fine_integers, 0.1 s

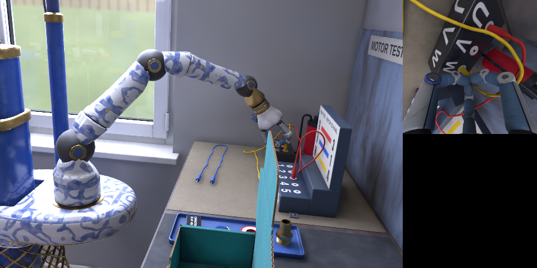R 716 256 79, 63 6 -77, 77 5 64, 2, tips 0 -8 131, 9 3 133, -9 3 133. Base. Camera 530 -1001 496, -9 95 -31, 99 11 6
71598,25614,7930,17648,19026,6970,155,0,-753,13053,903,330,13322,-870,293,13288,0,0,0

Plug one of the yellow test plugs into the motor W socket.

71602,25592,7973,17646,19023,6977,1108,0,-1658,13199,1353,778,13168,-1322,742,13133,14,-1,-4
